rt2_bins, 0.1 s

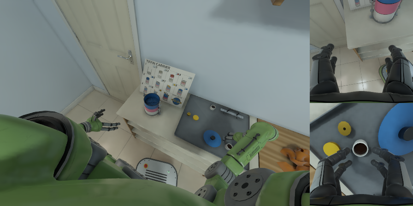R 370 -455 34, 0 0 -100, 61 79 0, 50, tips 19 -33 147, 18 33 147, -18 33 147, -18 -33 146. L 329 374 134, 69 -24 -68, -44 -89 -13, 126, tips 18 74 147, 18 -74 147, -18 -74 147, -18 74 147. Base. Camera 101 14 765, 55 12 -83, 21 -98 0

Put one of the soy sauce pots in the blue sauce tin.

0 128 128 128 128 128 128 153 128 128 128 128 128 128 128 128 128 128 128 128 128 128 128 128 128 128 0 128 128 128 128 128 128 128 128 128 128 128 128 128 128 128
